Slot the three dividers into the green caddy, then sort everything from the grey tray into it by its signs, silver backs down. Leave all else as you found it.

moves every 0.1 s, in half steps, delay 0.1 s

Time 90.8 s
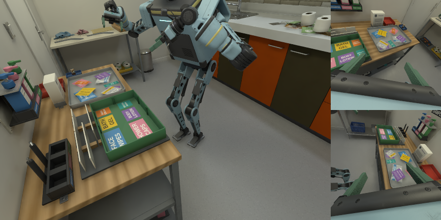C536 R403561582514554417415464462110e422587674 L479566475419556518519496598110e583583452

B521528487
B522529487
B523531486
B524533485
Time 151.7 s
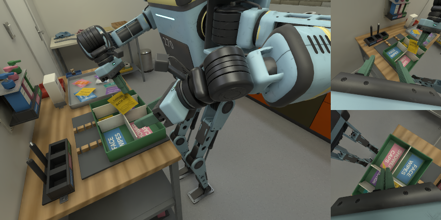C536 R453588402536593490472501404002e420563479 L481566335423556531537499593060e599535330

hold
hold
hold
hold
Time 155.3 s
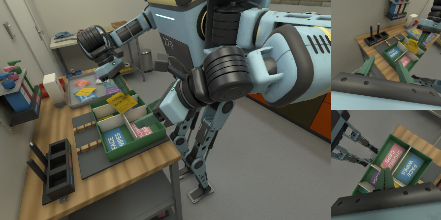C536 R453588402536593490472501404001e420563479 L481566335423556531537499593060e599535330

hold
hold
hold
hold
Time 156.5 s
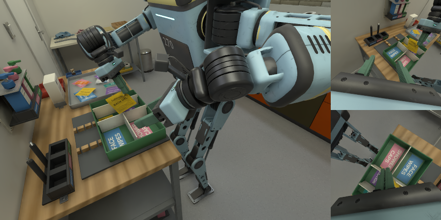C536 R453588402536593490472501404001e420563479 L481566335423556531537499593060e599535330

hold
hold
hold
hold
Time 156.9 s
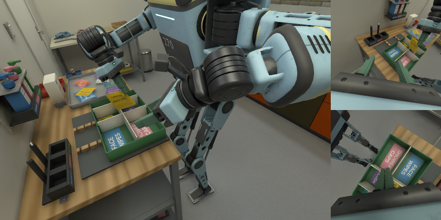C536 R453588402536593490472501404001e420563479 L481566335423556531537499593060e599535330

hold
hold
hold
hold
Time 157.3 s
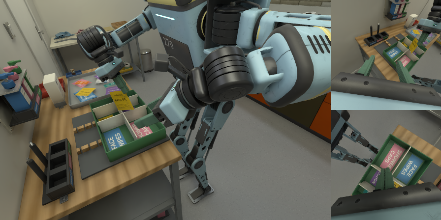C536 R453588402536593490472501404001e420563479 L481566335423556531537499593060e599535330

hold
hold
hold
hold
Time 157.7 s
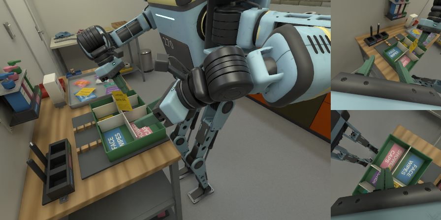C536 R453588402536593490472501404001e420563479 L481566335423556531537499593060e599535330

hold
hold
hold
hold
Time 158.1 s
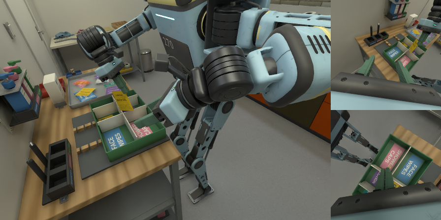C536 R453588402536593490472501404001e420563479 L481566335423556531537499593060e599535330

hold
hold
hold
hold
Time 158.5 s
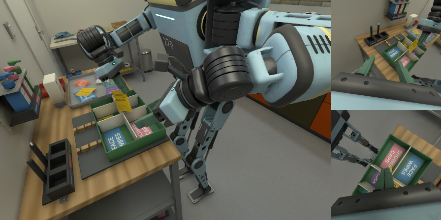C536 R453588402536593490472501404001e420563479 L481566335423556531537499593060e599535330

hold
hold
hold
hold
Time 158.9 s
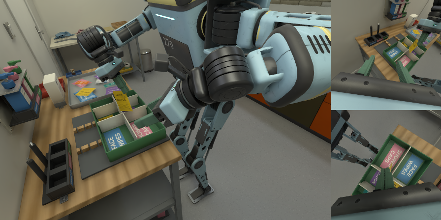C536 R453588402536593490472501404001e420563479 L481566335423556531537499593060e599535330

hold
hold
hold
hold
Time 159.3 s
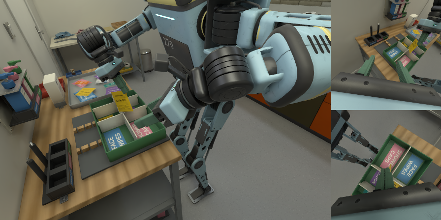C536 R453588402536593490472501404001e420563479 L481566335423556531537499593060e599535330

hold
hold
hold
hold
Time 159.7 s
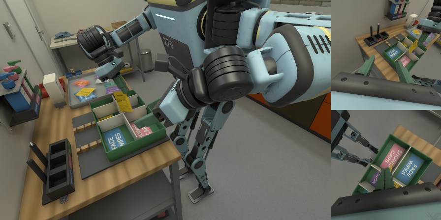C536 R453588402536593490472501404001e420563479 L481566335423556531537499593060e599535330

hold
hold
hold
hold
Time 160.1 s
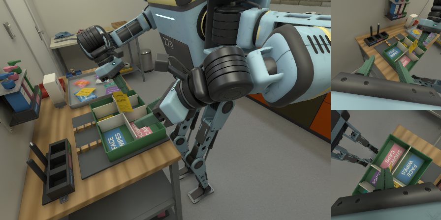C536 R453588402536593490472501404001e420563479 L481566335423556531537499593060e599535330

hold
hold
hold
hold
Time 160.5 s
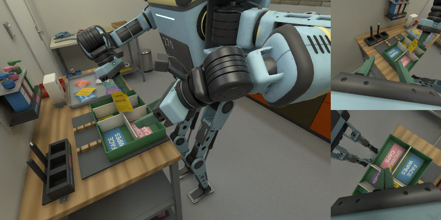C536 R453588402536593490472501404001e420563479 L481566335423556531537499593060e599535330

hold
hold
hold
hold
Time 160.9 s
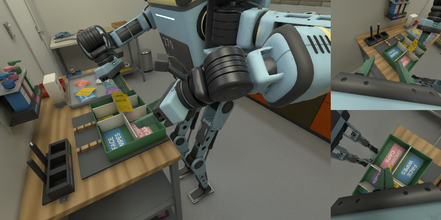C536 R453588402536593490472501404001e420563479 L481566335423556531537499593060e599535330

hold
hold
hold
hold
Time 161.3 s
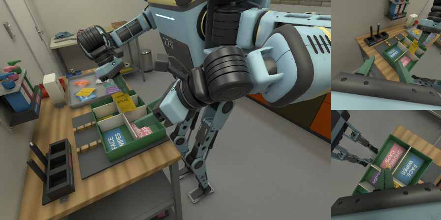C536 R453588402536593490472501404001e420563479 L481566335423556531537499593060e599535330

hold
hold
hold
R499500502500508500500
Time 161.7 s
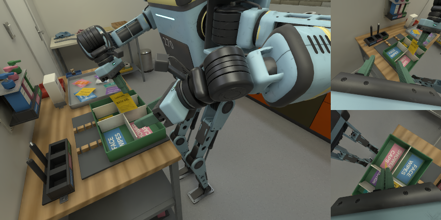C536 R453588402536593490472501404001e420563479 L481566335423556531537499593060e599535330

R496498505500516500500
R492498508500526500500
R492498509500534500500
R492498509500538500500
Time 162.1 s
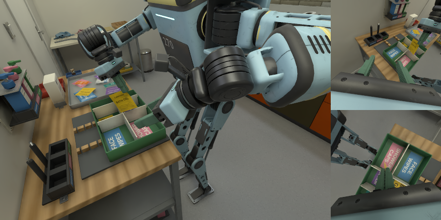C536 R452587403535593486461501408001e419563482 L481566334423556531537499593060e599535330

R492498509500538500500
R492498509500536500500
R492498509500538500500
R490498509500538500500
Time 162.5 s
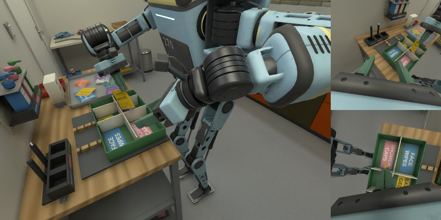C536 R450587405529593477436501423001e418565488 L481566335423556531537499593060e599535330

R489498510500538500500
R491498511500538500500
R491498511500536500500
R489498510500536500500
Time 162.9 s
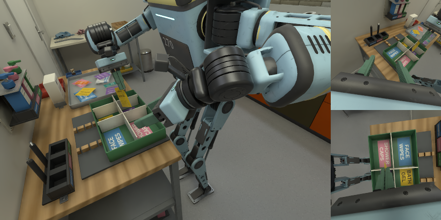C536 R448587408521593469417501445001e417566493 L481566335423556531537499593060e599535330

R489498510500538500500
R491498511500538500500
R490498513502538501500
R488498512502538501500
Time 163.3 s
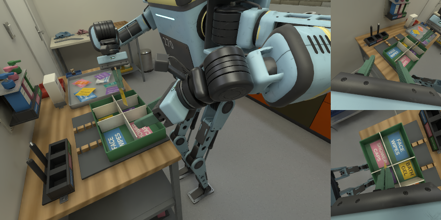C536 R446586410511593464404500471001e417567496 L481566335423556531537499593060e599535330

R489498510500536500500
R490498513500536500500
R490498513500538500500
R490498513500538500500
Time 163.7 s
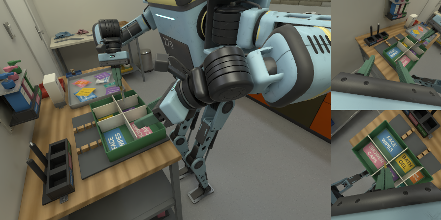C536 R443586413500593463400500499001e417567498 L481566335423556531537499593060e599535330

R488498512500538500500e498494504
R488498512500538500500e491480505
R489498515502538501500e487470505
R491500516502536501500e487470505
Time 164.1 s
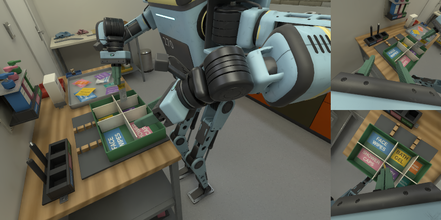C536 R441585416489593464404500529001e416566499 L481566335423556531537499593060e599535330

R490498513500536500500e488466503
R489498515500538500500e488468501
R489498515500538500500e487466499
R489500515500538500500e487458499
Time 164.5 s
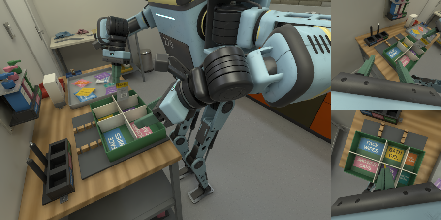C536 R438585419479593468416500555001e414559500 L481566335423556531537499593060e599535330

R489498515500538500500e487450499
R491496516501538498500e490446498
R491500516501538498500e493460495
R491498516500538500500e494462493
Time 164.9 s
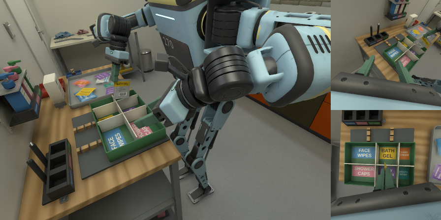C536 R436584422471593475436500576001e411548499 L481566335423556531537499593060e599535330

R491498516502538501500e493454490
R490498518502538501500e497454492
R491498516500538500500e498460495
R491498516501536498500e499454493
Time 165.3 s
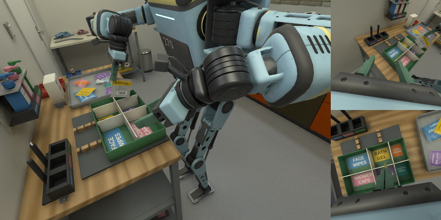C536 R434584426465592485461500592001e410539498 L481566335423556531537499593060e599535330

R493500516501534498500e499452493
R496498509500522500500e500468496
hold
R500500500
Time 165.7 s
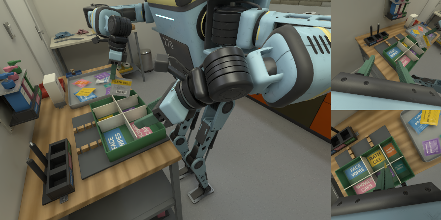C536 R433584429463593493483500599001e410530496 L481567335423556531537499593060e599535330

hold
hold
R497498507500516500500
R494498515500532500500e502484495
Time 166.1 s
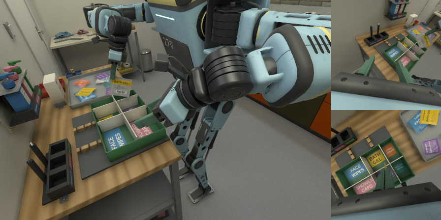C536 R433584429463593493483500599001e410530496 L481566335423556531537499593060e599535330

R493498516500538500500e502470495
R493498516500538500500e505462493
R493500516500538500500e504464495
R491500516500538500500e504480495
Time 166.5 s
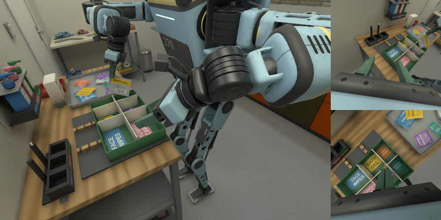C536 R431583432462593503510500600001e411525495 L481566335423556531537499593060e599535330

R492508509500536500500
R489518495497532501500
R487540470490518502500
R484556447485506504500
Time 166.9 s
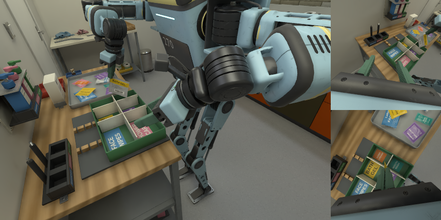C536 R429585434464593512536502593001e411524493 L481566335423556531537499593060e599535330

R481558435482500505500
R480556430481498505500
R481560435481498505500e506552476
R484566443482500505500
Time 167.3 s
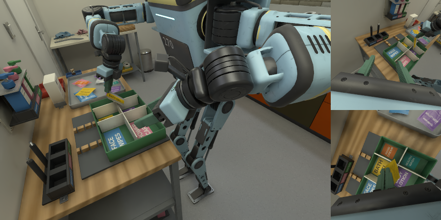C536 R425598421461592502538514591001e412533487 L481566335423556531537499593060e599535330

R488566453484500506500
R488560462487498505500
R492556468490498502500
R492550473493498501500
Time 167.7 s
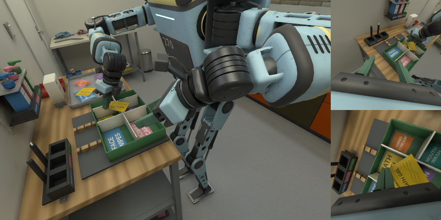C536 R421612410458590492538526589001e414544483 L481566335423556531537499593060e599535330

R492542474495500502500
R491532476495500502500
R492526479
R493522482497500501513
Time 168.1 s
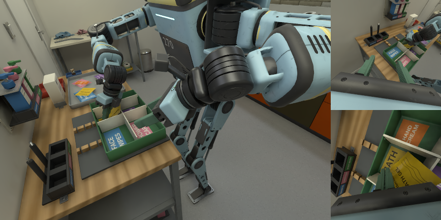C536 R419622404457589488537530588001e416550479 L481566334423556531537499593060e599535330

R496512489
R499502497498500499500
hold
R499500502
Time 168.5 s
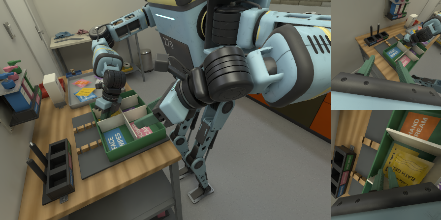C536 R418624402457589487537531588014e417552478 L481566334423556531537499593060e599535330

hold
hold
hold
R500480500e496482498
R501458503e493470501
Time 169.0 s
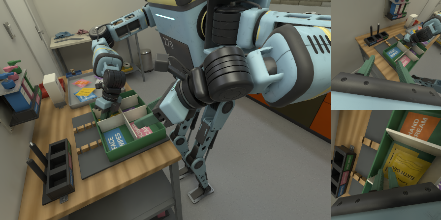C536 R418624402457589487537531587014e417552478 L481566335423556531537499593060e599535330

R508434508e490460509
R514420517502498501506e486454516
R512426533506490501500e484452526
R503448549512484499508
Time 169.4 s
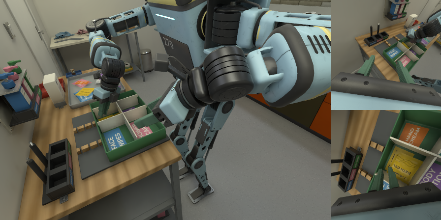C536 R420611404457589486536531588020e415544480 L481566334423556531537499593060e599535330

R492474558516478498500
R486494562520472498508
R484504563520470498500
R484506563520470500506
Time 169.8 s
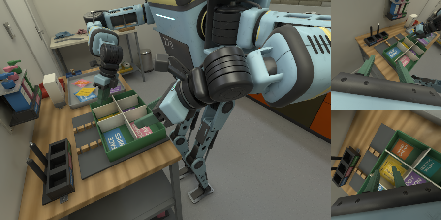C536 R419604416460591490521520596036e411537490 L481566335423556531537499593060e599535330

R484504563520470500500e493478551
R482502566518470499505e494476559
R481502568513468499500e496482570
R481504568509466500500e499486578
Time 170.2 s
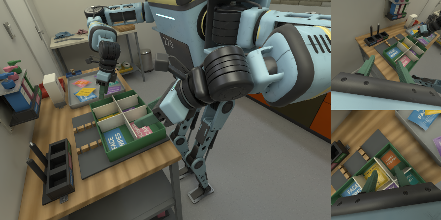C536 R415605430462592494498506600047e409533503 L481566334423556531537499593060e599535330

R480502570506466501500
R480500570504466500500
R481502568502464501500
R481504568500464500500
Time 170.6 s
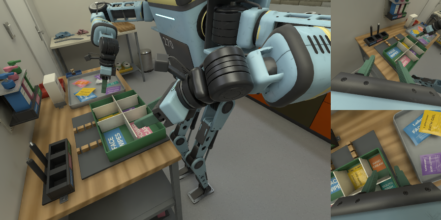C536 R411605446464593489472500596047e410530522 L481566335423556531537499593060e599535330

R480508570500464500500e532494601
R480512570500466500500e539496596
R481516568500466500500e544504594
R481520568500464500500e549508587
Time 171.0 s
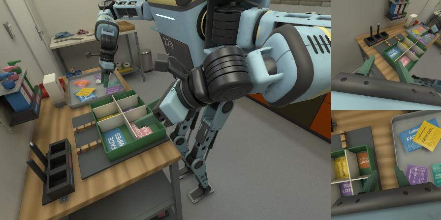C536 R407607462468593480447500585047e417530544 L481566335423556531537499593060e599535330

R482524571500464500500e552510580
R481524568499464502500e556518572
R484526567502466501500e554524565
R485524559502470501500e545514548
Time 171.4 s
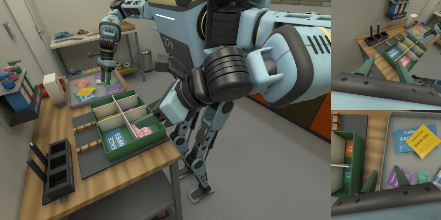C536 R403612477475593472426500567047e429532563 L481567335423556531537499593060e599535330

R489528539500480500500
R495526517500490500500
R499518506
hold
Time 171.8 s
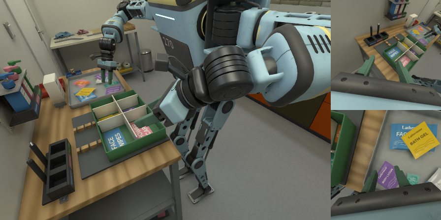C536 R401618486479593469416500555047e436535569 L481566335423556531537499593060e599535330

hold
hold
hold
R494516489
R487532479499502502500
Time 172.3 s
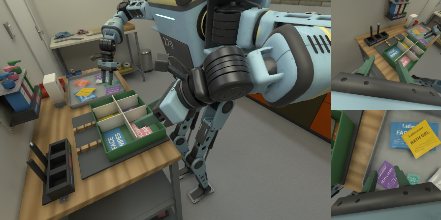C536 R401619486479593469416500555047e436535569 L481566335423556531537499593060e599535330

R484542476
R486546477499502502500e475524472
R491540485
R497530497
